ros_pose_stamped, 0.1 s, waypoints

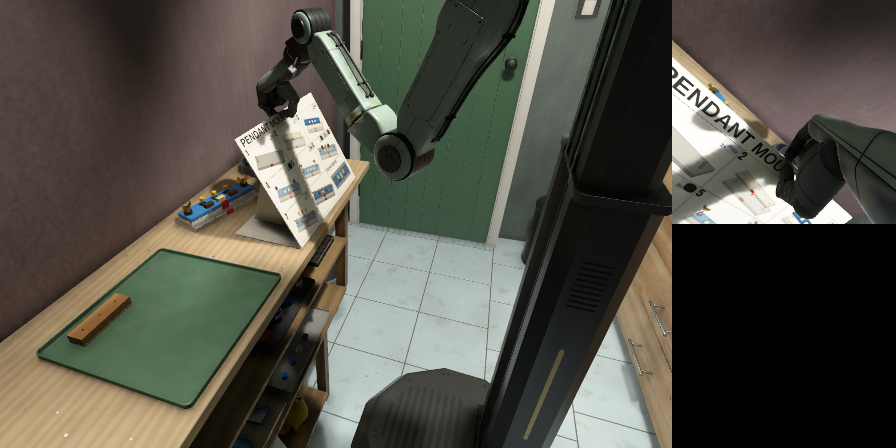R 587 -214 251, -3 -25 -97, 100 -8 -1, 0, tips 21 51 127, 24 70 132, 8 54 76, -13 51 67. Base. Camera 65 713 585, 32 -78 -54, -93 -37 -2
pose: {position: {x: 0.5871, y: -0.2143, z: 0.2505}, orientation: {x: 0.729, y: 0.672, z: -0.100, w: 0.083}}
gripper: {position: 0.0000}
thumb: {thumb_x: 0.0206, thumb_y: 0.0510, thumb_z: 0.1272}
index: {index_x: 0.0240, index_y: 0.0695, index_z: 0.1323}
middle: {middle_x: 0.0080, middle_y: 0.0543, middle_z: 0.0758}
ring: {ring_x: -0.0134, ring_y: 0.0513, ring_z: 0.0669}
base: {forward: 0.0000, left: 0.0000, turn_left: 0.000}

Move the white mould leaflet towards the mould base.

pose: {position: {x: 0.5939, y: -0.2140, z: 0.2466}, orientation: {x: 0.729, y: 0.672, z: -0.095, w: 0.088}}
gripper: {position: 0.0003}
thumb: {thumb_x: 0.0206, thumb_y: 0.0499, thumb_z: 0.1272}
index: {index_x: 0.0239, index_y: 0.0691, index_z: 0.1319}
middle: {middle_x: 0.0080, middle_y: 0.0539, middle_z: 0.0760}
base: {forward: -0.0001, left: 0.0000, turn_left: 0.000}
